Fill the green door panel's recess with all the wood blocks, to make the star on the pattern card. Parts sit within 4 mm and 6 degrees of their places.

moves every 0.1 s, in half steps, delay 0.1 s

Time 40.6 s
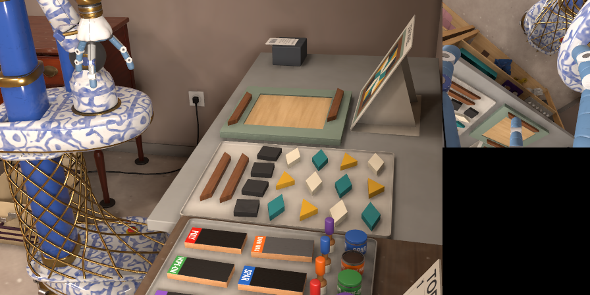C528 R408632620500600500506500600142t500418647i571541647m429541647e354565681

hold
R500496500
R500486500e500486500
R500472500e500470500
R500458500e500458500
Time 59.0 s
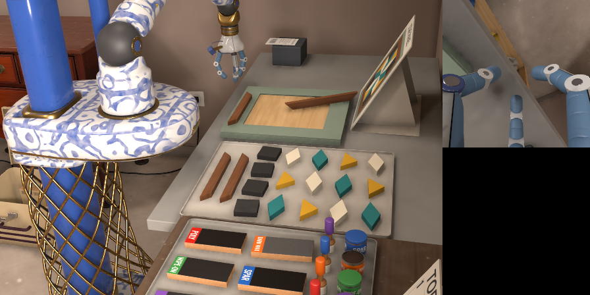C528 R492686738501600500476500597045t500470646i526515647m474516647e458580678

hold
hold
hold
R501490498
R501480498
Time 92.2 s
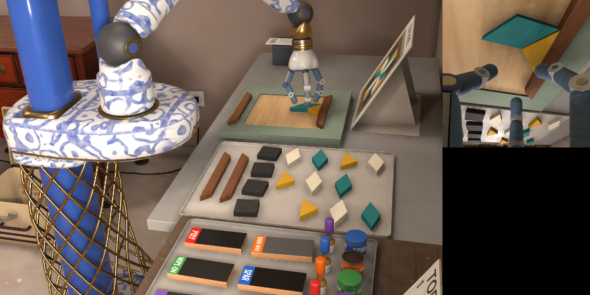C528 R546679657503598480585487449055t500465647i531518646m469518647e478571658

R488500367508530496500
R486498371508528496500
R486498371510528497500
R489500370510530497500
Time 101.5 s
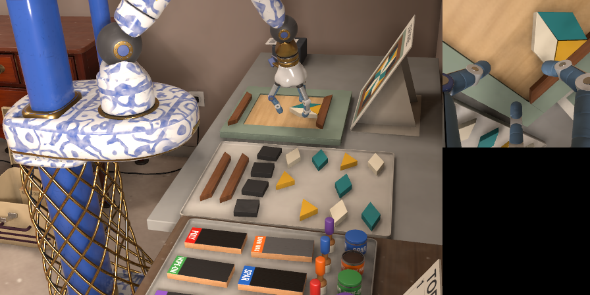C528 R536679645513598516599487500073t500455646i539522647m462522647e482552625

R449500396488472504500
R449500396488472504500
R449502396490472505500
R449504396489472507500
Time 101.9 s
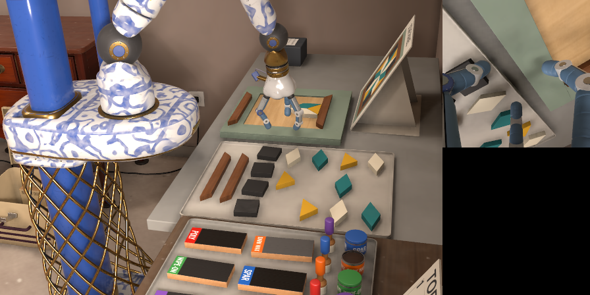C528 R526679622509599510597489522074t500455646i539522647m462522647e479547613

R449508396489472507500
R449520396489474507500
R451530396490474505500
R457530409492476505500
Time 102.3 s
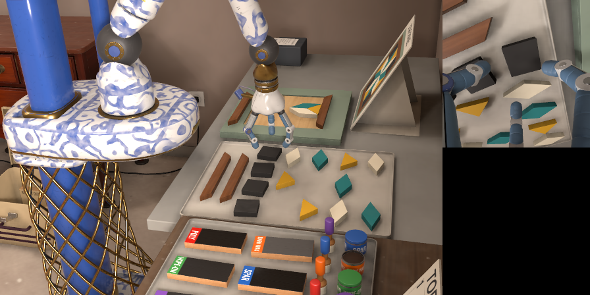C528 R515682600504600504591495541074t500455646i539522647m462522647e478545601

R463524427493480506500
R476514450494486504500
R485510471
R494504487497496501500
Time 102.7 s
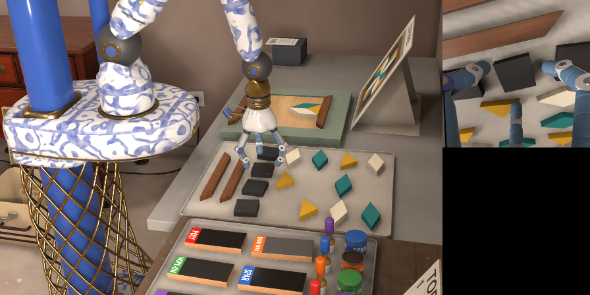C528 R509686586501600500585499553074t500455646i539522647m462522647e479548593

hold
hold
R500500500
R500502500
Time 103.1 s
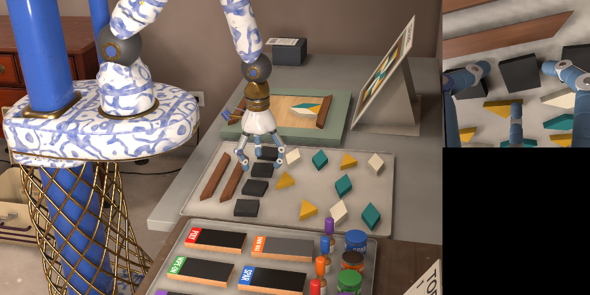C528 R508687585500600500584500554074t500455646i539522647m462522647e479548592

R501510503500502500500
R503518503
R502524501
R500524500
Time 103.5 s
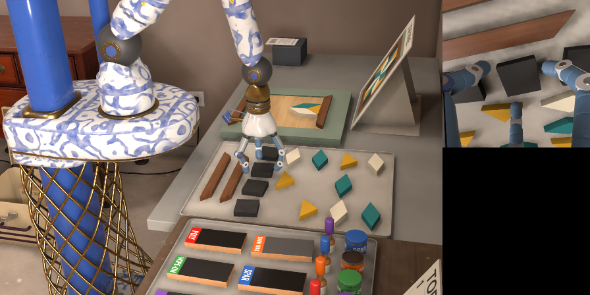C528 R508690585500600500585500553074t500455646i539522647m462522647e481549592

R500516500
R500508500t500503500i498499500m503498500
R500502500t500505500i496497500m504497500
Rt500505500m505497500
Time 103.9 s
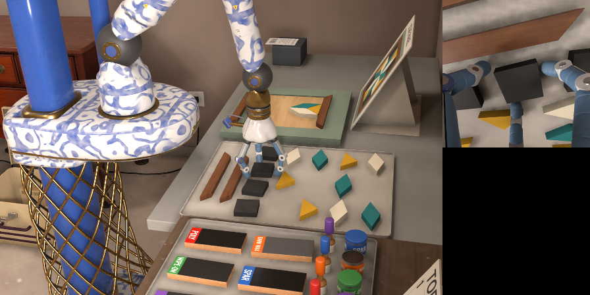C528 R508693585500600500585500553071t500457646i538522647m463522647e484552591

Rt500505500i496497500m505497500
Rt500505500i495498500m504498500
R500500500t500502499i497499499m503499499
R500498500t500502500i495497499m504497499
R500482500i496497499
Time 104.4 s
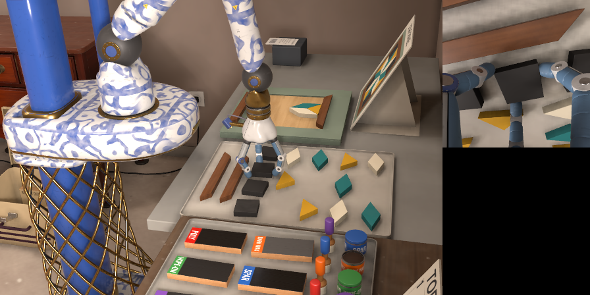C528 R508693585500600500585500553063t500461646i534520647m466519647e484552591

R501466503t500503500e477476515
R504460512t500503499m504498499e476472523
R511464528e480476531
R522466551
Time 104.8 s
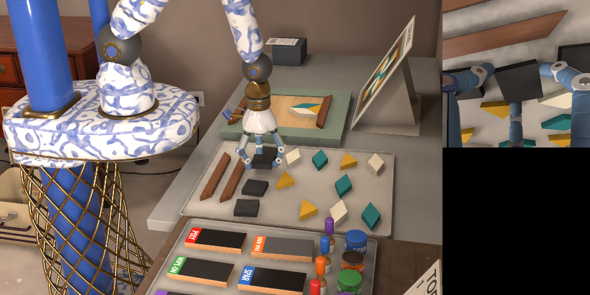C528 R509686587501600500585500553062t500461647i534520647m467519647e480548594

R532468574500502500500
R543472597
R547480609500502500500
R550488617
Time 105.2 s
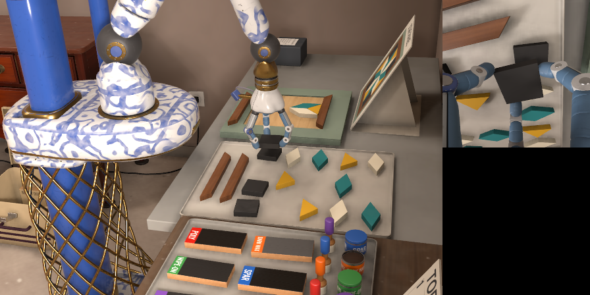C528 R516680604501600499585500553062t500461646i534520647m467519647e478545606

R550496619503502499500
R550500617503502499500
R551498615
R550498617500502500500
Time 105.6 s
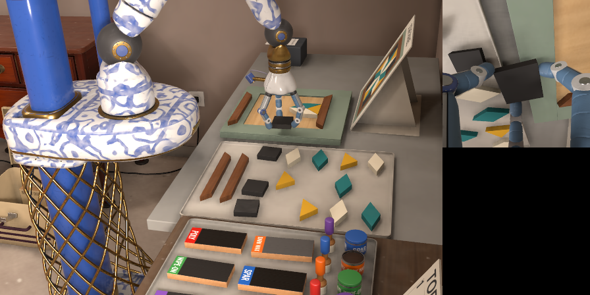C528 R527679629500600500586500551062t500461646i534520647m467519647e480548620

R548500616
R550500619501502498500
R550500617e512546564
R551506615503502499500e515556563
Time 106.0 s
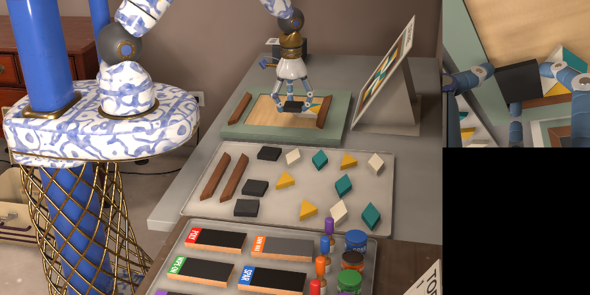C528 R537679655500600499587500550062t500461646i534520647m467519647e483556634

R551514615
R543518602
R535518579501502498500
R525514554
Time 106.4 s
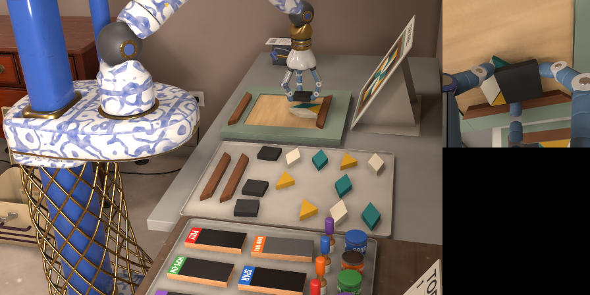C528 R546682678500600500587500549062t500461646i534520647m467519647e486570647

R516510532
R508504514
Ri497497499
hold
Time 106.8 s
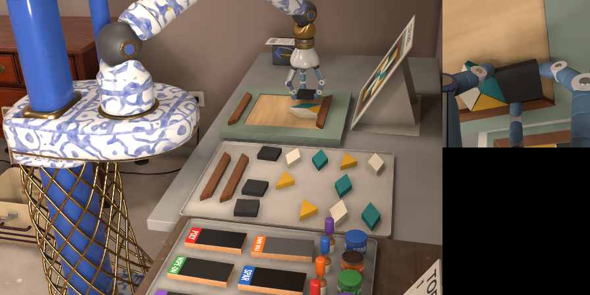C528 R549684684500600500587500549062t500461646i534520647m467519647e488577651

hold
R501510496
R503520497501498498500
R503524499
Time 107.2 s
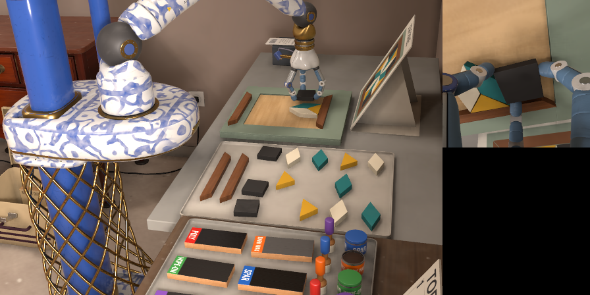C528 R549685684501600500587499549062t500460646i535519646m467519647e488578651

R501520498
R500514500
R500508500i497498500m502499500
R498504499t500501500i499499500m501500500
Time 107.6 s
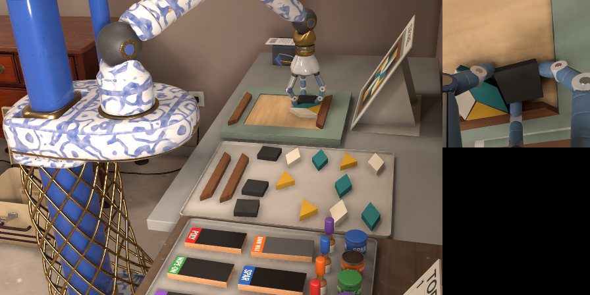C528 R549689684501600500587499549062t500460646i535519646m467519647e489580651

Rt500499500i501500500m499500500
Rt500498500i501501500m499500500
Rt500498500i502501500m498501500
hold
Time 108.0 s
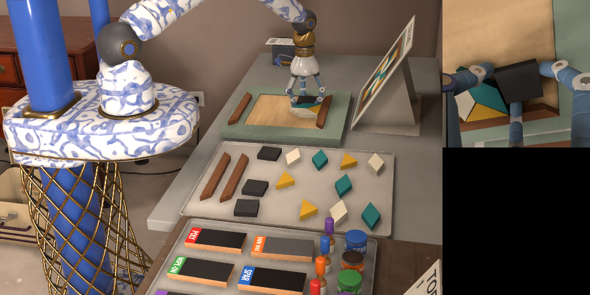C528 R549689684501600500587499549065t500459646i536520647m466519647e489580651

R500498500i501500500m498501500
R500488500i500501500
R500478500499502502500t500503500i497499500m503499500
R495480502499512502500t500505500i495498500m505498500
R487488506500528500500t500507500i493497500m507496500
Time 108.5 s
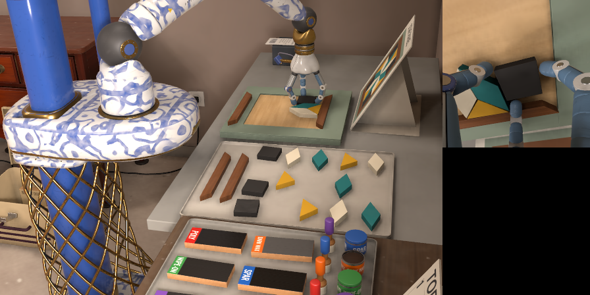C528 R549687684501600500587499549067t500459647i536520647m465520647e489579651

R475494510500550500500i494497500
R465496515502570501500t500507500i494497500m506496500
R462500516502578501500t500510500i491495500m509495500
R464500516500574500500t500502499i497498499m503498499
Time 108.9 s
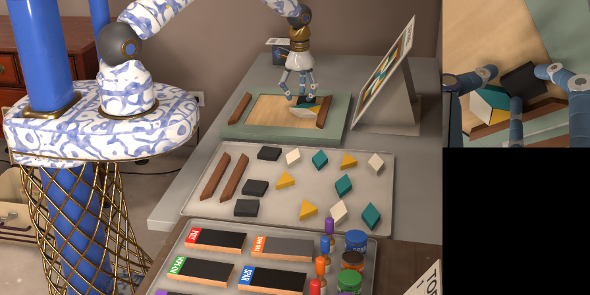C528 R544686686500600501599499516051t500466647i529517647m472516647e485576654

R472498511500554500500t500503499i495497498m505497498
R483500506500534500500t500504500i497498500m503498500
R495510502500518500500t500503501
R499518502t500503501i498499501m502499501
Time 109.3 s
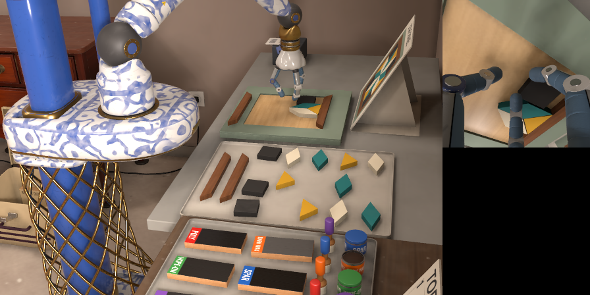C528 R538686688501600501597499475037t500473646i523513646m478513646e480574658

R503516499t500502499i497499499m503499499
R506508496t500504499i496497499m505498499
R512502496t500501500i499499500m501499500
R517500494t500502500i497498499m503498499
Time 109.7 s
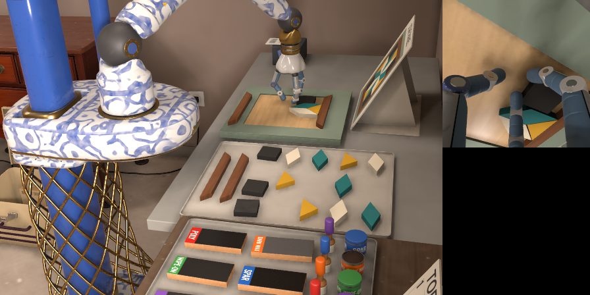C528 R539689688501600500596500472030t500476646i520512646m481511646e481576659

R518500492t500499501i501501501m498501501
R516500491
R517500494
R515500495
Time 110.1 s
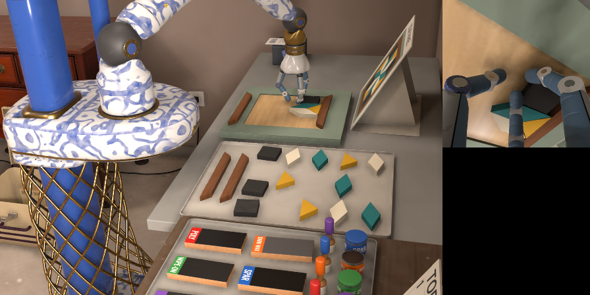C528 R542689687501600500596500473029t500477647i519511646m481511646e483578658

R512498496
hold
hold
hold
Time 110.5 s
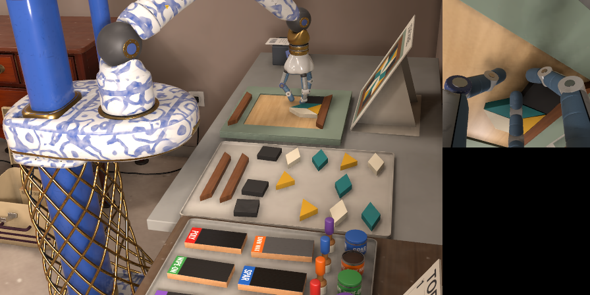C528 R545689686501600500596500473030t500476647i520511647m480511647e484579657

R497494501
R493488502
R494482500
R497476497t500498500i502501500m497502500
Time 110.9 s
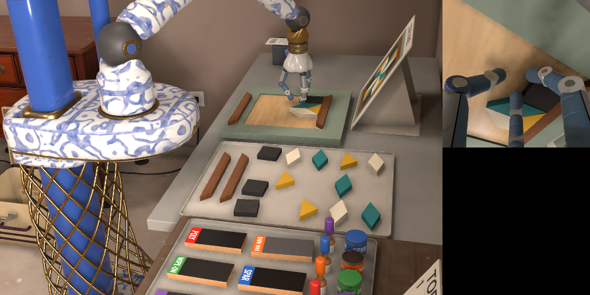C528 R544687686501600501596499473031t500476647i520512647m480511647e483578657

R496470488500502500500t500492500i507504500m493504500
R491468473500504500500t500487500i512507500m488507500
R480472450500510500500t500484500i515509500m485508500
R473480428500516500500t500486500i513508500m487508500
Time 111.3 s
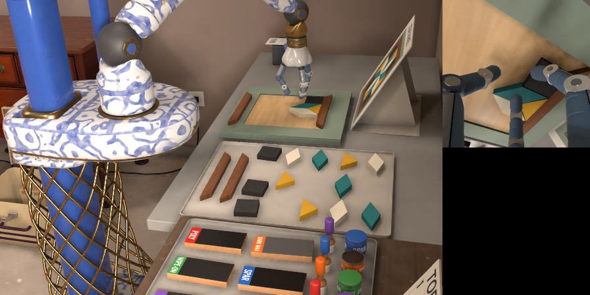C528 R542681682501600501596499471050t500466647i528516647m472516647e482572655

R467488406500520500500e483448470
R461496392499520502500
R459500387499522502500m498501500
R460500385499524502500
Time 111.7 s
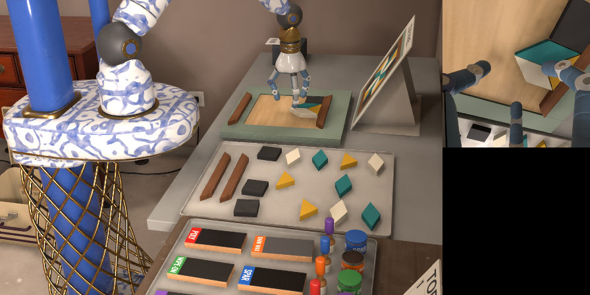C528 R535679661501600501590499457073t500455647i538522647m462522647e478561648

R459500387499524502500
R457500386497524501500
R457500386497524501500
R458500384499522502500
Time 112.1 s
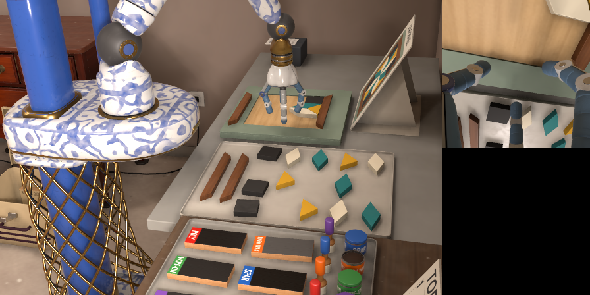C528 R527679637501600500581499442074t500455647i539523647m461522647e477552637

R459500387499522502500
R459500387499524502500
R459500387500524500500
R460500385498524499500
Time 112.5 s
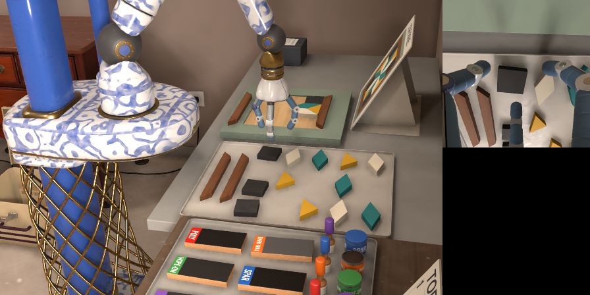C528 R519679613501600501570500429074t500455647i539523647m461522647e477547624

R458502384497522501500
R459508387499522502500
R460520385499524502500
R461530387500524500500
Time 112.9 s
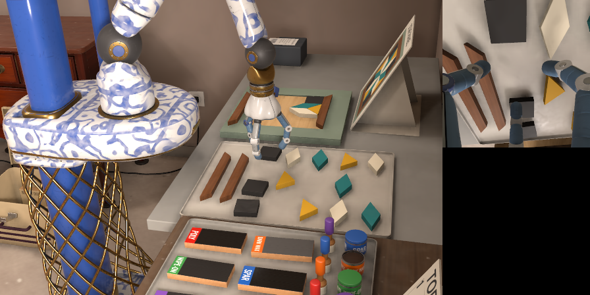C528 R510680588501600500557500418074t500455647i539523647m461522647e478545609

R464530401498520499500
R472522421498516499500
R480514445497510501500
R488508468499506502500
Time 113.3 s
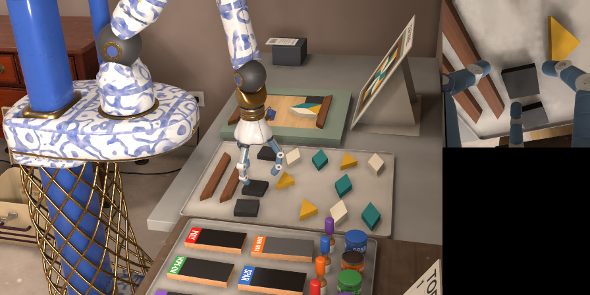C528 R504686568501600500545499411074t500455647i539523647m461522647e480548593

R495504485
R498502495
hold
hold
hold
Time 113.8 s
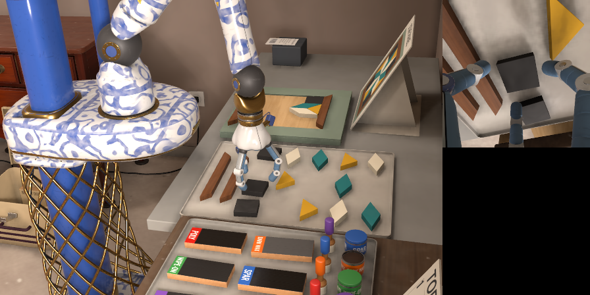C528 R503687565500600500544500410074t500455647i539523647m461522647e481550590

hold
R500508500500502500500
R499518502
R499524502
R499524502
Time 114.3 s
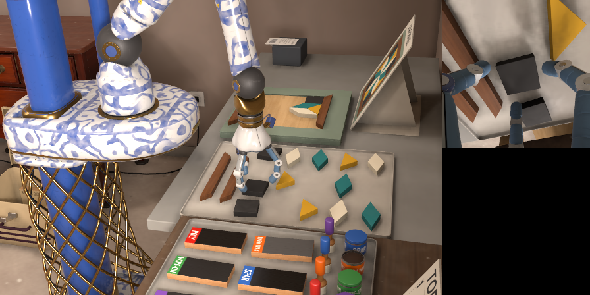C528 R503689565500600500543500410074t500455647i539523647m461522647e482551589

R500516500
R500508500t500503500i498498500m502498500
Rt500505500i496497500m504497500
Rt500505500i496497500m504497500
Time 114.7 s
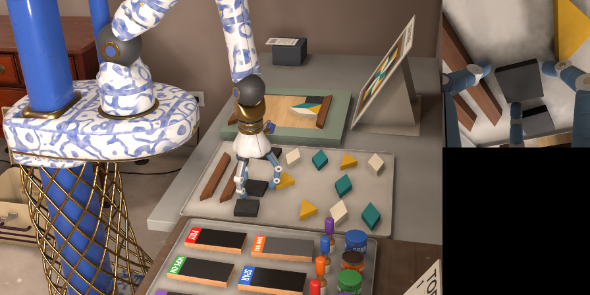C528 R502693566500600500543500410073t500456647i538522647m461522647e483553587

Rt500506500i495497500m505498500
Rt500505500i495498500m505498500
Rt500503499i496498499m504498499
R500498500t500503499i496497499m504497499
R500482500e494488515
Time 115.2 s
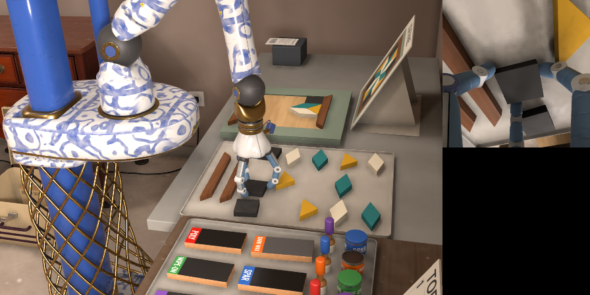C528 R502693566500600500543500410063t500461647i534520647m466520647e483553587

R501466503e486478527
R505462515e485474535
R511464528e486478544
R523466551e489478558
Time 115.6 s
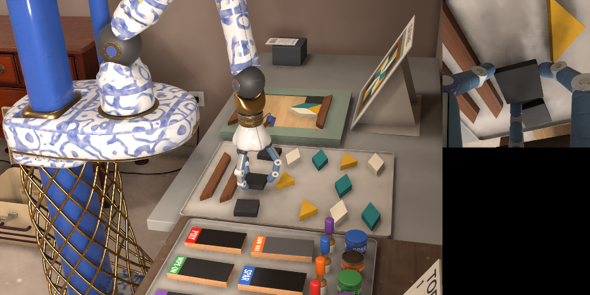C528 R503687567500600500543499410062t500461647i534520647m466519647e481550592

R534468575500498500500e490482571
R543472597e493488583
R550480613500498500500
R552488618500496500500
